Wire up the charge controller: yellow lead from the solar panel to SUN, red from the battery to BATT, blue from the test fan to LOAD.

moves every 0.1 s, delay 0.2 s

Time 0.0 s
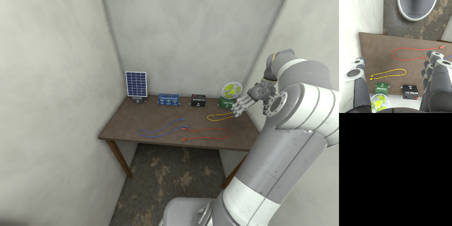C540 R624608377500600500400500503152t500408676i530590678m500590678r470590678e574539292

hold
Ri500503499r500503499
Ri500513494r500513494
Ri500520490r500520490
Ri500528482r500528482
Ri500522485r500522485
Ri500515489r500515489
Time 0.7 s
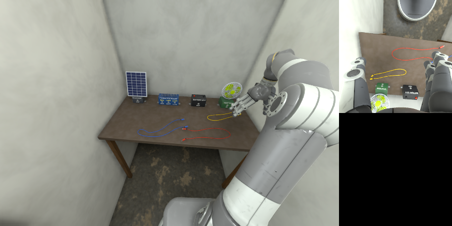C540 R624608377500600500400500503152t500408676i530605671m500590678r470605671e574539292

Ri500507494r500507494
hold
Ri500502498r500502498
B503500502
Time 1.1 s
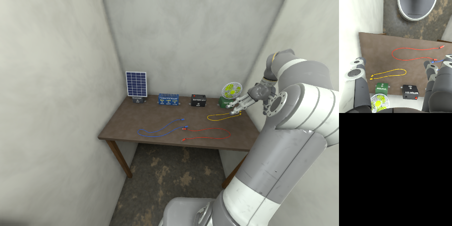C540 R624608377500600500400500503152t500407676i530623659m500590678r470623659e574539292

B511500506
B521500511
B531500517
B541501522
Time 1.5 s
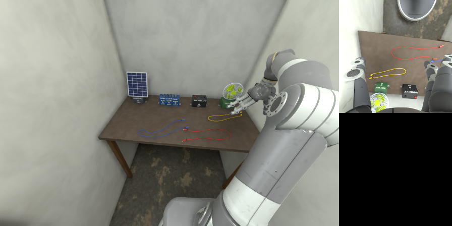C540 R624608378500600500400500503152t500407676i530623659m500590678r470623659e574539292

B549501527
B555501529
R499500501 B560502532
R499500501 B564502534
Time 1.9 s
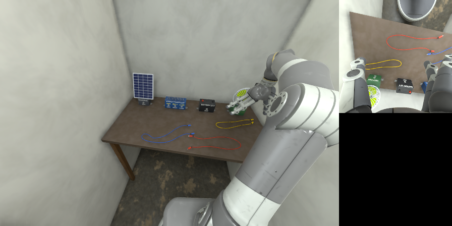C540 R624608377500600500400500503152t500407676i530623659m500590678r470623659e574539289

B566502534
B566502534
B564502534
B561502532
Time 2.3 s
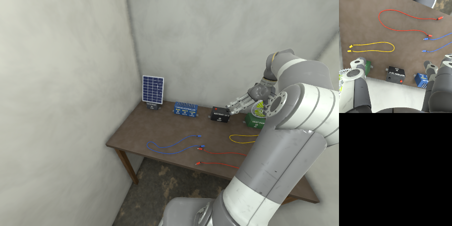C540 R624608377500600500400500503152t500407676i530623659m500590678r470623659e574539288

B555502529
B548501525
B541501521
B532501517
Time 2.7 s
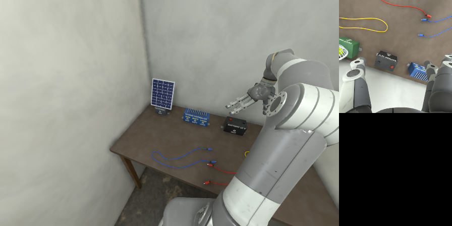C540 R624608377500600500400500503152t500407676i530623659m500590678r470623659e574539289

R500500499 B522501512
R501499497 B512500505
hold
hold
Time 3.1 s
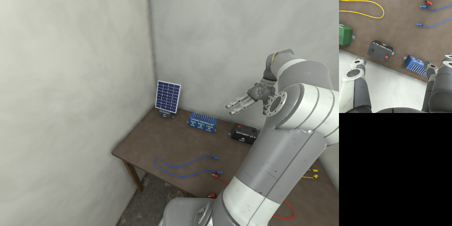C540 R624608377500600500400500503152t500407676i530623659m500590678r470623659e574539291

hold
hold
hold
R500500500
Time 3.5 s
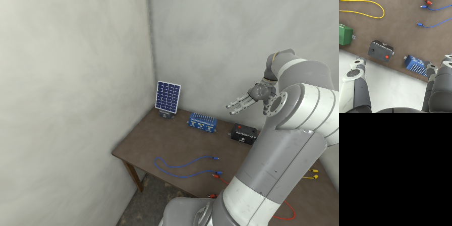C540 R624608377500600500400500503152t500407676i530623659m500590678r470623659e574539292

hold
hold
R500498500
R500492500e500492500
R500483500e500483500
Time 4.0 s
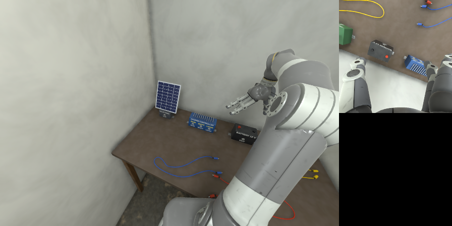C540 R624608377500600500400500503152t500407676i530623659m500590678r470623659e574539292

R500477500e500479500
R500474499e500479500
R500476500e500479500
R500479500e500479500
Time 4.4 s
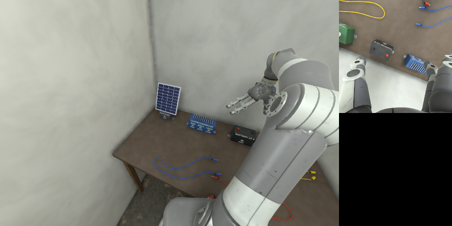C540 R624607377500600500400500503152t500407676i530623659m500590678r470623659e574539292

R500480500e500480500
R500481500e500480500
R500486500e500480500
R500493500e500487500
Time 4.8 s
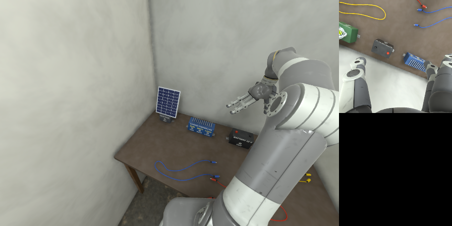C540 R624606377500600500400500503152t500407676i530623659m500590678r470623659e574539292

R500499500
hold
hold
hold
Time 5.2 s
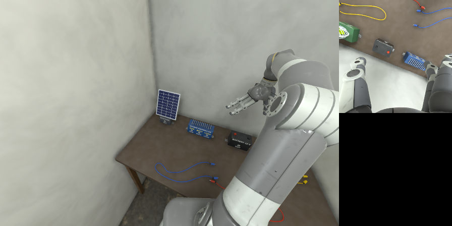C540 R624608377500600500400500503152t500407676i530623659m500590678r470623659e574539292

R509505494500503500500t500503500i500502498m500497500r500502498
R519512487500505500500t500512500m500489500
R524515484500506500500m500488500
R524515484500507500500t500510499i500502498m500489499r500502498
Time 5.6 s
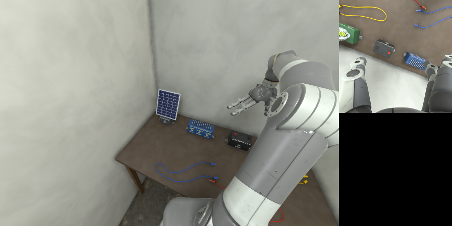C540 R627610375500600500400500506152t500409676i530623659m500588678r470623659e574539292

R522515485500507500500t500508499m500490499
R523515485500507500500t500507500m500489500
R524515484500507500500t500507500m500488500
R523515484500506500500t500507500m500488500
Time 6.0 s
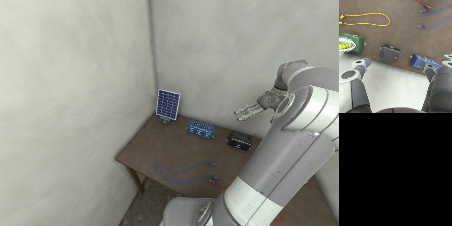C540 R637617369500600500401500516127t500422676i530622660m500573678r470622660e577539291

R523515485500506499500t500507500m500488500
R523515485500507499500t500508500m500488500
R523515484500507500500t500508499m500488500
R523516484500506500500t500509500m500488497
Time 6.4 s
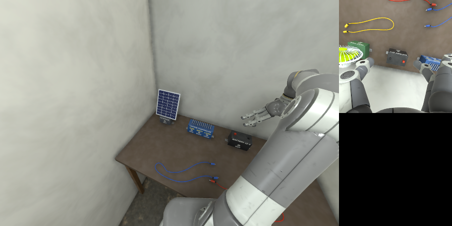C540 R648624362500600500404500526105t500430676i530622660m500558678r470622660e581540290

R523516485500506500500t500509500m500488492
R522517485500507500500t500510500m500487486
R522517485500507499500t500510500m500488485
R522517485500506499500t500510500m500489490
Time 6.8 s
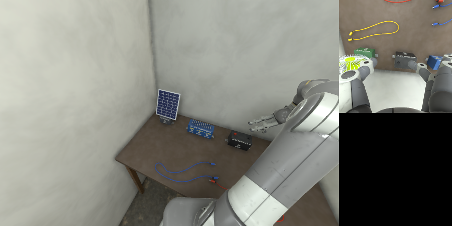C540 R658631355499600500407500536080t500439676i530622660m500542673r470622660e586543290

R522518485501506500500t500510497m500490495
R522518485501506500500t500512490m500491498
R521519486500506500500t500512486m500494500
R521518486500506499500t500511485m500495500
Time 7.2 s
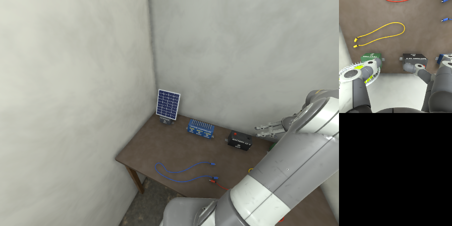C540 R668639348500600500411500545055t500451675i530622660m500529660r470622660e591546290

R521519486500506499500t500511489
R521519486500506499500t500508495
R521520486500506500500t500507498
R520520487500506500500t500505500
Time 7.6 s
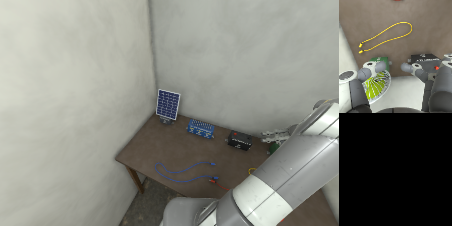C540 R678647342500600500415500553034t500466658i530622660m500523660r470622660e597550290

R520520487500506500500t500506501
R520520486500505499500t500503500m500498499
R520520486500505499500t500505499i500500499m500493497r500500499
R520520487500506500500t500500499i500503497m500498500r500503497
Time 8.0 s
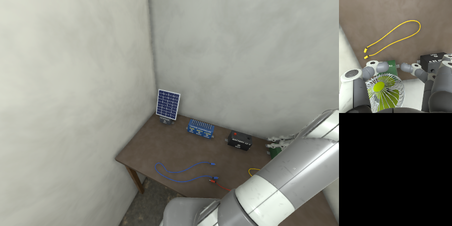C540 R687657336499600500421500561027t500473658i530622660m500522660r470622660e604555291

R519522487500506500500t500504499i500501499m500495498r500501499
R519522487501505499500t500501501m500504502
R519521487501505499500i500503497r500503497
R520521487500506499500i500505496r500505496
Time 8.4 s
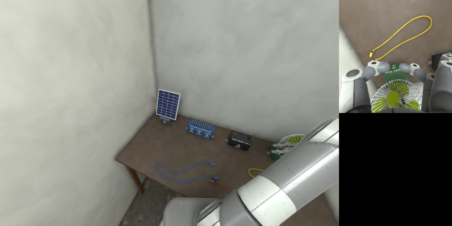C540 R695666330499600500426500568019t500475657i530619662m500518658r470619662e611562291

R520522487500506500500
R519522487500505500500
R519522487500505499500i500505496r500505496
R519522488500505499500
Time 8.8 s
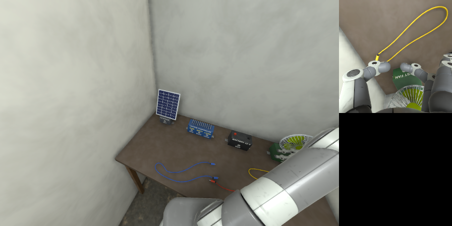C540 R704676324499600500433500574023t500476658i530621660m500522660r470621660e618570290

R519522488500505499500i500502498r500502498
R519522488500505499500
R519522488500506500500
R519522489500505500500
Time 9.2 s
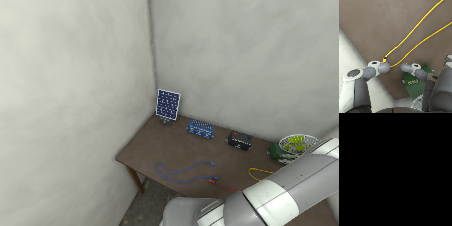C540 R713686319500600500439500579023t500475658i530625657m500522660r470625657e625580289

R518523493501504499500
R515522497501503499500
R510516500
R506510502
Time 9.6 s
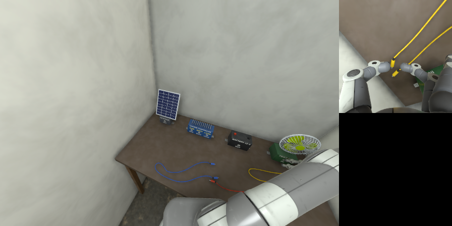C540 R721696315499600500445499583023t500475658i530625657m500522660r470625657e631593288

R502505502
R500501500
R500499500
hold
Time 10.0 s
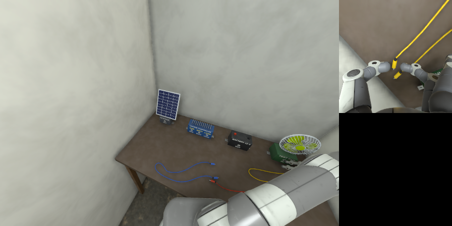C540 R723700316500600500445500584023t500475658i530625657m500522660r470625657e634600288

hold
R499502500500501500500
R499505500
R499506500499501500500
R498505500
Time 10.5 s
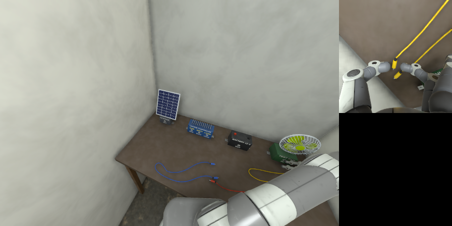C540 R723701316500600500446500584023t500475658i530625657m500522660r470625657e634600288

R498504500500502500500
R498504499
R499506499
R500506500
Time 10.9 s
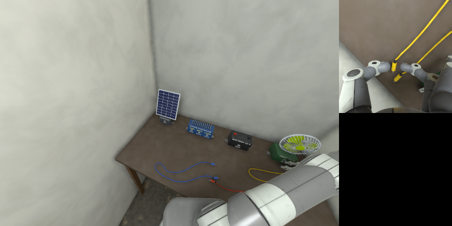C540 R723703316500600500448500585023t500475658i530625657m500522660r470625657e634600289

R500505500
R500504500
R500505500
R500506500
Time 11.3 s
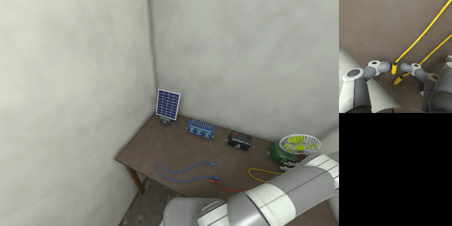C540 R723705315500600500448500585023t500475658i530625657m500522660r470625657e634602288

R500506500
R499505500
R499505500
R500500500
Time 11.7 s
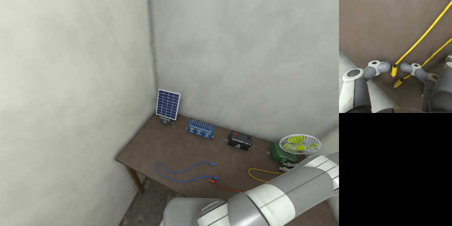C540 R723708315500600500448500585023t500476658i530625657m500522660r470625657e635603289

hold
hold
hold
hold
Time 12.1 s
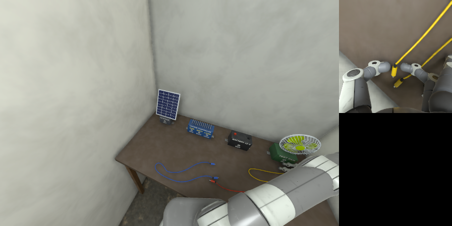C540 R723708315500600500448500585023t500476658i530625657m500522660r470625657e635603289

hold
R498500500500499500500
R497500499500498500500t500504500m500496500
Rt500505500m500495500
Rm500495500
Rt500504500m500495500
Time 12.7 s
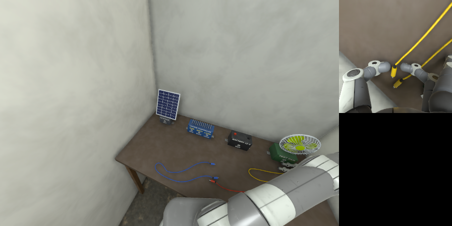C540 R722708315500600500446500584022t500476658i530625657m500522660r470625657e634602288

Rt500503500m500495500
Rt500503500m500495500
Rt500504500m500495500
Rt500504500m500495500
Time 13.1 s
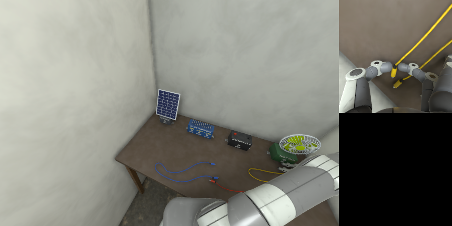C540 R722708315500600500446500584011t500481658i530625657m500515660r470625657e634602288

Rt500504500m500495500
Rt500499500m500495500
Rm500494499
Rt500504498i500499501m500494497r500499501
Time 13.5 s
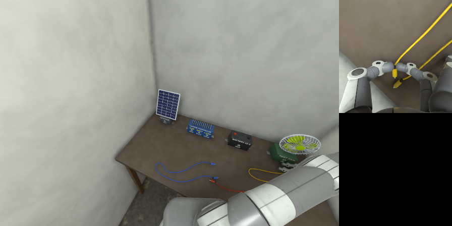C540 R722708315500600500446500584003t500484658i530625657m500511661r470625657e634602288

R500499500i500496503m500494496r500496503
R496491500t500507497i500495504m500494496r500495504
R490481502i500494505m500493496r500494505
R476479505500499499500t500506497i500495504m500492495r500495504
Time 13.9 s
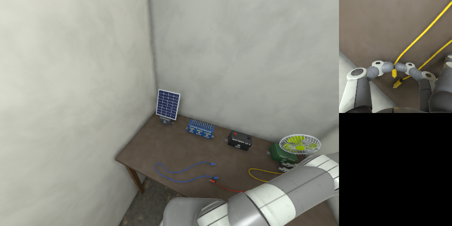C540 R722708315500600500446500584001t500484658i530623658m500508660r470623658e634602288

R462484506500498499500t500507497i500495504m500491495r500495504
R453487508500498500500t500504498m500495497
R450488509500498501500i500499501r500499501
R448490509500497501500t500504498
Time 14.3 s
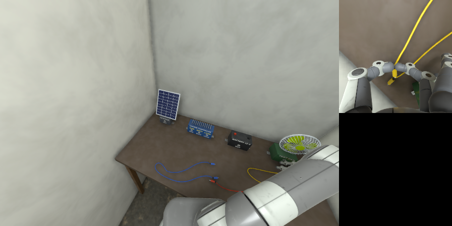C540 R712700317501600500445501583000t500485658i530617663m500508660r470617663e628585289

R448490509i500501499r500501499
R448490508500498501500
R448491508500497501500
R448492508
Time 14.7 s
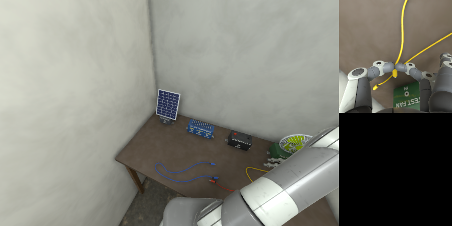C540 R689696321501600501442500582001t500485658i530616664m500509661r470616664e616567290

R448492509500498501500
R448492510500497501500
R448492509
R448492509499498500500
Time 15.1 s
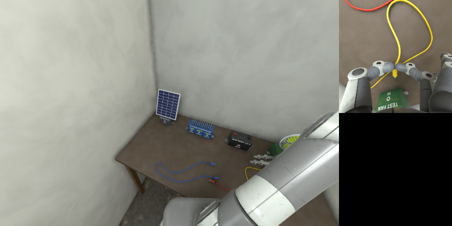C540 R666692324501600501439500579001t500485658i530616664m500509661r470616664e603554290

R448492509499497500500
R448493509
R449493509500498501500
R449493509500498501500
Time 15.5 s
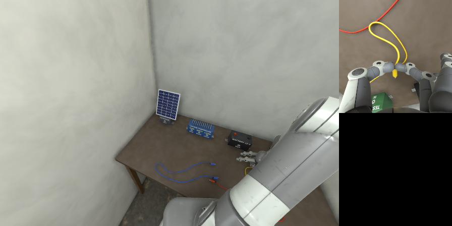C540 R643688328502600501436501577001t500485658i530616663m500509661r470616663e589544290

R448494509500498501500
R448495510500497501500
R448495510500497501500
R449495510500498500500
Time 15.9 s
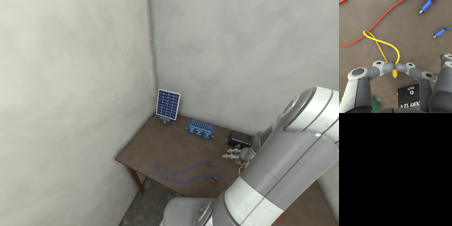C540 R620685332502600501434501575001t500485658i530616663m500509661r470616663e577538288

R448495510500498500500
R448495511500498501500
R448495511500497501500
R449496510500497501500
